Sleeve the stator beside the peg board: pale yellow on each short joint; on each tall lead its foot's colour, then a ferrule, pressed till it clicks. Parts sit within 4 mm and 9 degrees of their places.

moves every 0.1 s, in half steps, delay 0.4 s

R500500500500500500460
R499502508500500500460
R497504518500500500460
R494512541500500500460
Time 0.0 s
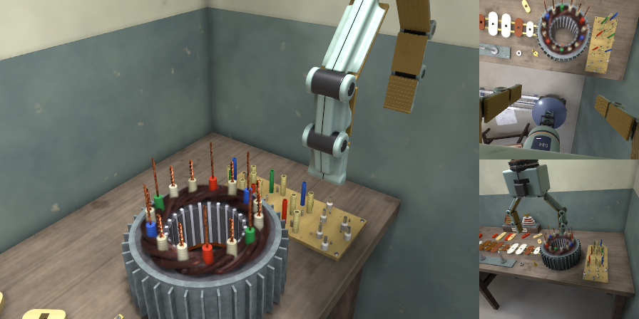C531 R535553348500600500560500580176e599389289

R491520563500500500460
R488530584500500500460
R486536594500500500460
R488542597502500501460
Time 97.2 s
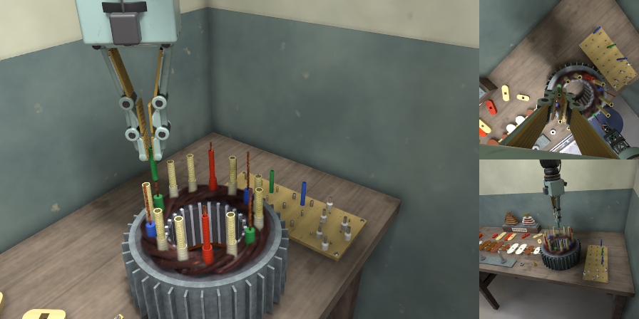C531 R465579389500600500600500506008e545434327

hold
hold
hold
hold
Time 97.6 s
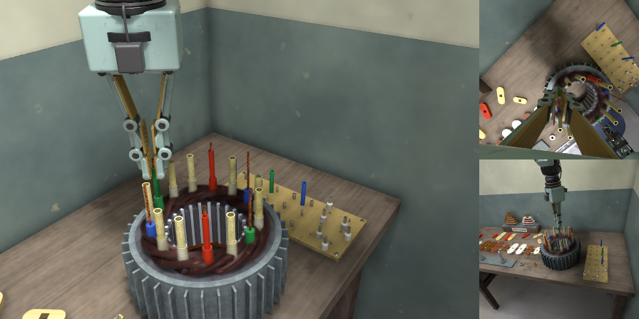C531 R465586389500600500600500506010e543436328

hold
hold
hold
R500488500
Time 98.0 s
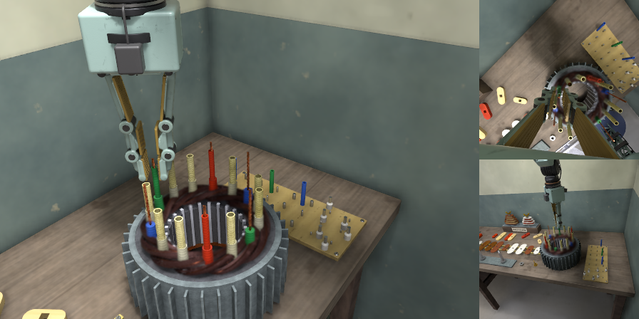C531 R465586389500600500600500506019e543436328

R500474500
R502450501500498500500
R507434505498496499500
R524434515498492499500
R543450527500488500500
R567472541500484500500
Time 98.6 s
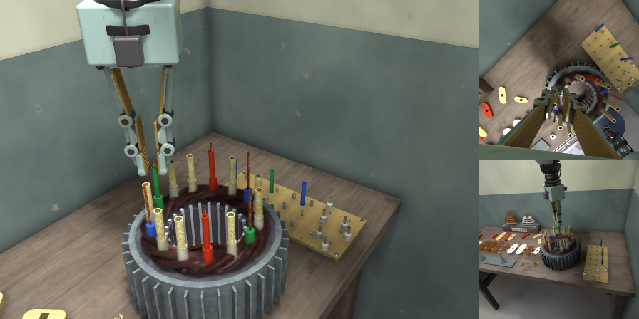C531 R465583389500600500600500506019e543435327

R585488551498480499500
R593506558498476499500
R593518557499472497500
R590530555501472498500
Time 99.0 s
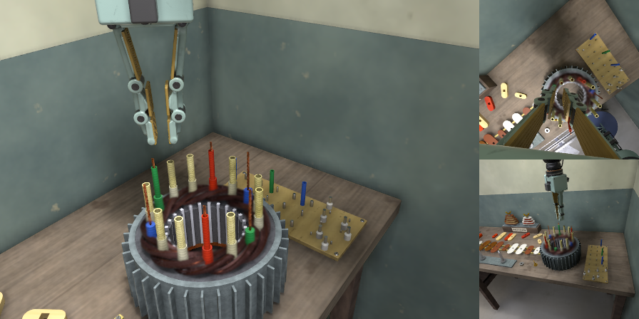C531 R472570393499600501599501513019e550429326

R588536554501472498500
R589540552502472496500
R585546551502470496500
R579552549503470499500
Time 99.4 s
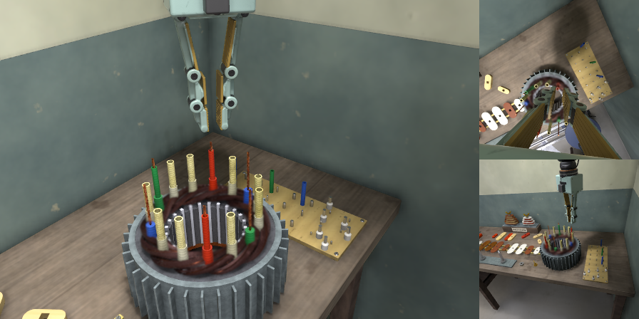C531 R491572405499600499595501531019e560425332

R579558549503472499500
R574564546503474499500
R569572542502474496500
R562578539502476496500
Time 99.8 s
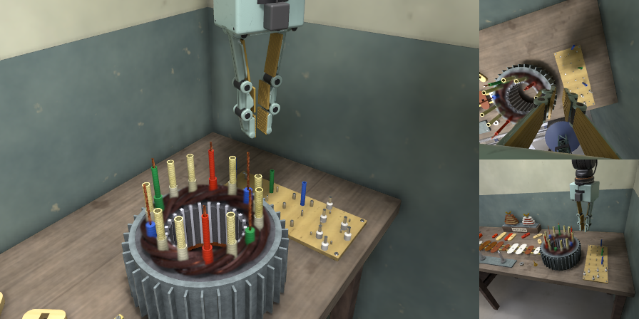C531 R509581415499600499586501551019e568426340

R555584534503480499500
R542586524503484499500
R528580516503488499500
R512560507
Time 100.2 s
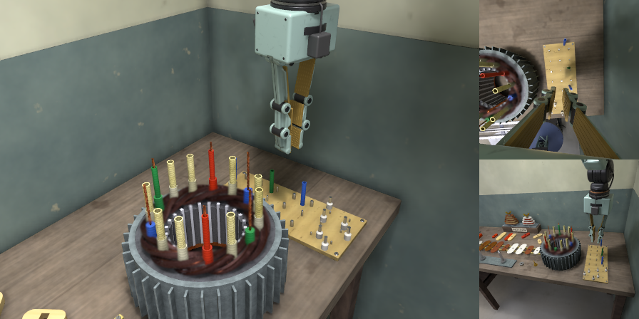C531 R525595425500600499575501567019e573431350

R506536502
R502516501
hold
R498500499
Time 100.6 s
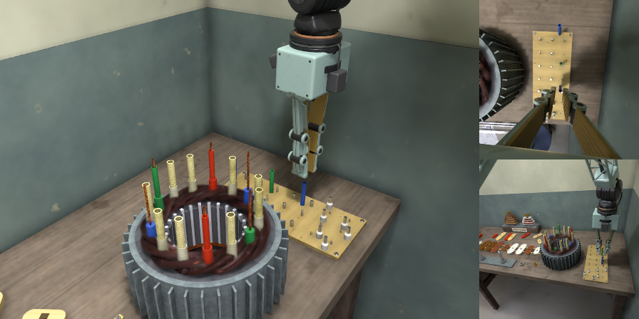C531 R533613429500600499567501575019e574441361

hold
hold
hold
R500510500
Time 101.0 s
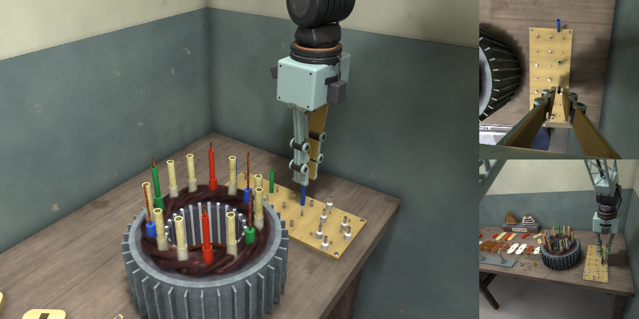C531 R533616430500600500567500574019e573443363

R500522500
R500530500
R500526500
R500516500
hold
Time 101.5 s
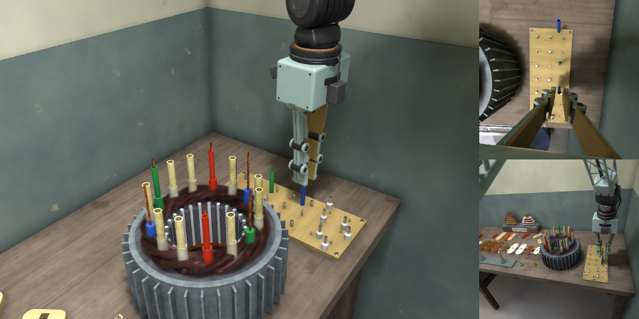C531 R533617429500600500567500574019e573444363

hold
R500498500500500500490
R500500500
hold
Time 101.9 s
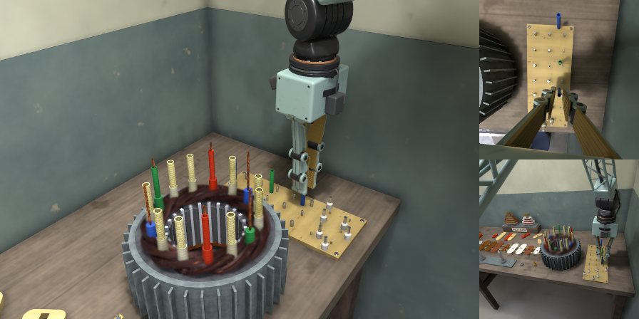C531 R533622430500600500567500574019e572447365

hold
hold
R500500500500500500497
hold
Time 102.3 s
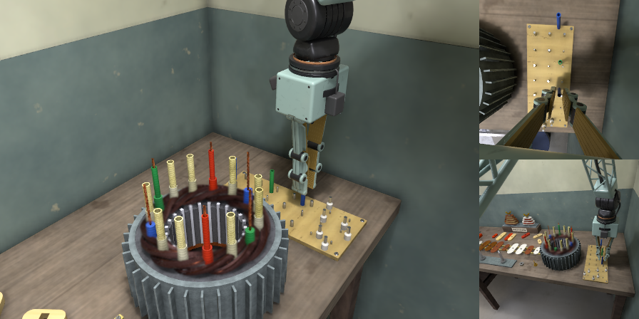C531 R533622430500600500567500574016e572447365

hold
hold
hold
R500488500
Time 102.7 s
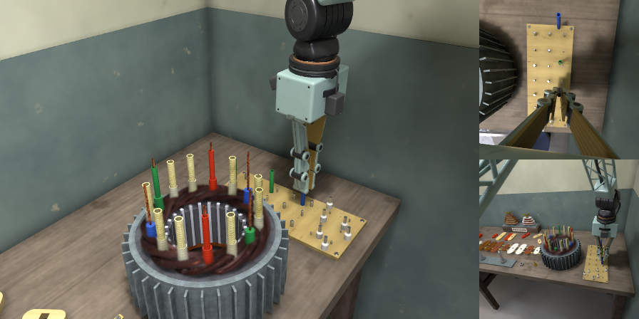C531 R533622430500600500567500574009e572447365

R500470500
R499440497
R494418493
R484402487
R473398478
R460400466
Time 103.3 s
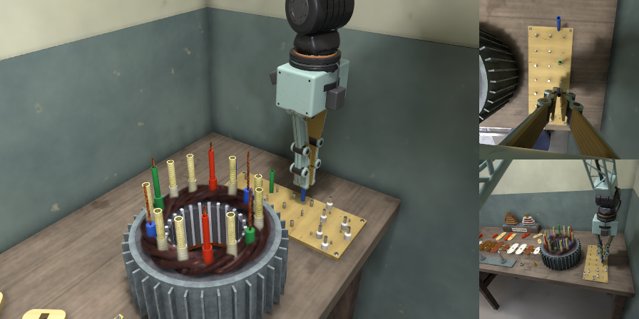C531 R533618430500600500567500574008e573445363

R452406458
R445416451
R436426445
R431432438
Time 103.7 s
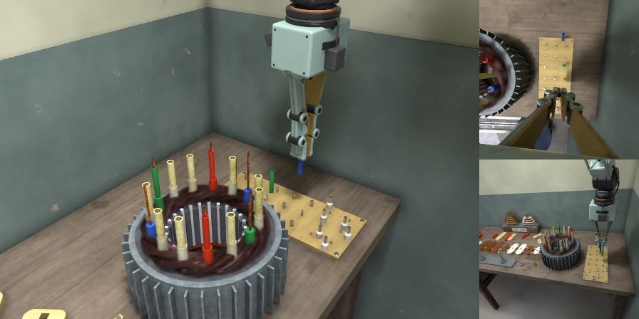C531 R529597426500600501567500574008e575434354

R427440437
R426446434
R424454433
R421458430
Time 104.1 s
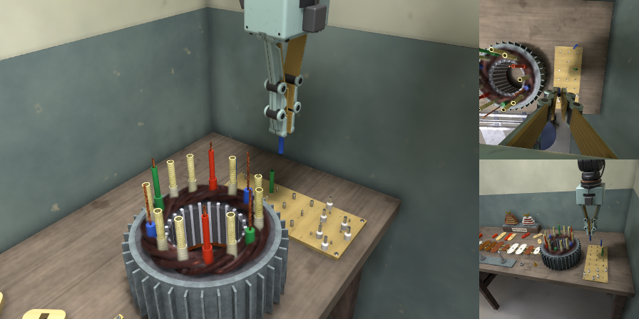C531 R517580416500600501567499574008e573424342

R418464426
R417472428
R417476428
R415482428
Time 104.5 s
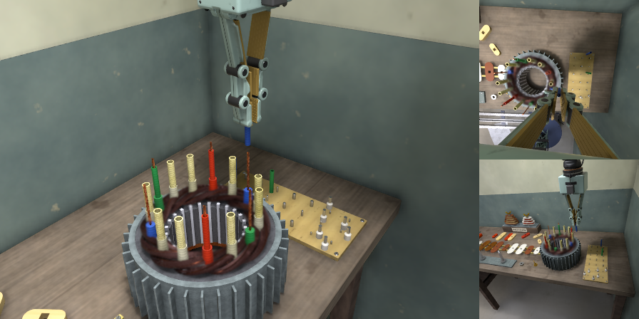C531 R501568402501600501567499574008e568419330

R416490426
R420502432
R432514439
R454522459
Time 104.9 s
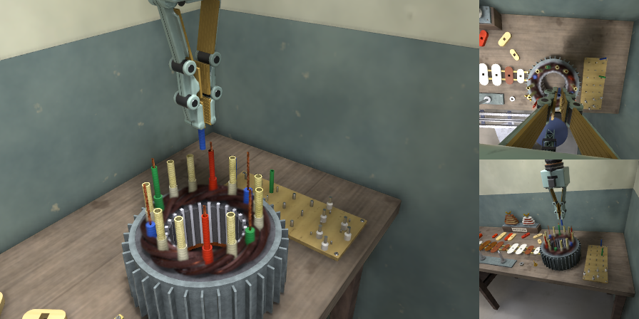C531 R483562386501600501567499574008e561418321

R476524479
R493514495
R500506500
hold
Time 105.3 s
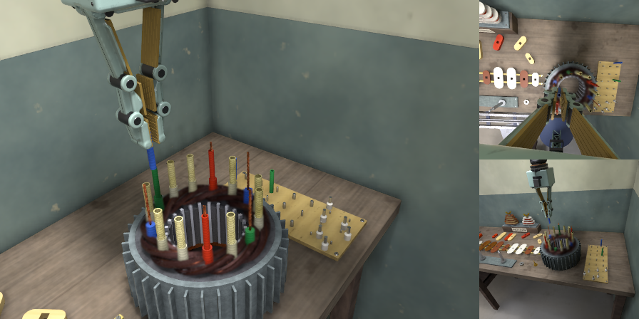C531 R467563373502600501567499574008e552420314

hold
R500506500
R498510499
R498518499
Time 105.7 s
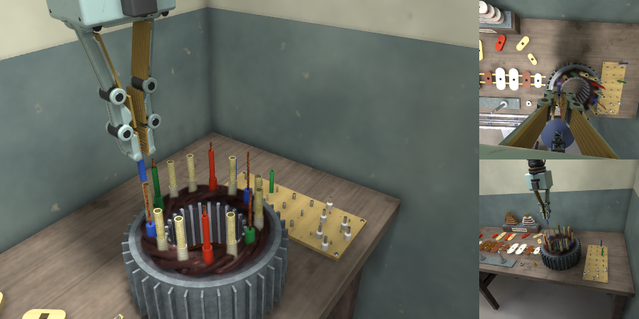C531 R466566371501600500567500574008e549422313

R500524500
R502542501
R500560500
R500570500
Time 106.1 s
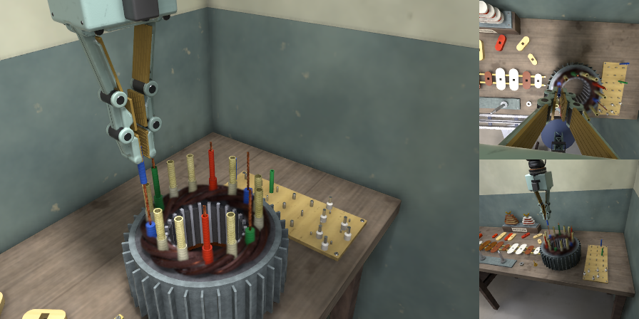C531 R465567371500600500567500574008e549422314

R500566500
R500546500
R500528500502500501510
R501510498
